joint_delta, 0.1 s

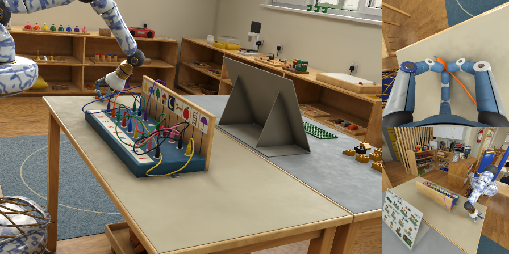R joints 17 65 -9 81 35 68 21, 488 -67 747, -24 55 -80, 31 -73 -60, 8, tips 0 -13 133, 11 5 133, -10 5 133. Torso joints 527. Base. Camera -654 -1544 1244, 73 61 -30, 66 -74 12

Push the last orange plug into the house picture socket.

R500501500498499503502492t500500499i499500499m501500499
